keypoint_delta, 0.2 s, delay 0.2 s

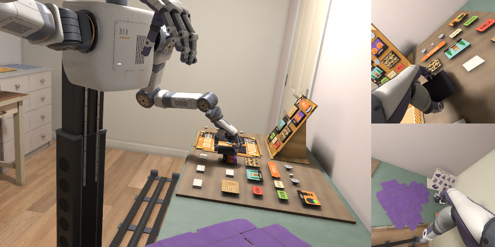R -33 39 669, 0 100 0, 82 0 -57, 96, tips 15 -12 123, 21 106 124, 4 106 125, -13 107 122, -28 104 102. L 221 453 1295, 0 100 0, -99 0 13, 67, tips 15 -6 124, 24 -88 125, 6 -88 125, -9 -41 65, -21 -39 58. Base. Camera 517, 3 26 96, 99 -10 0

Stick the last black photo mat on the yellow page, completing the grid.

R500500500t500500500 L500500610505500500496500502t500499500i500500500m500501500r500501500l500500500 B500500500
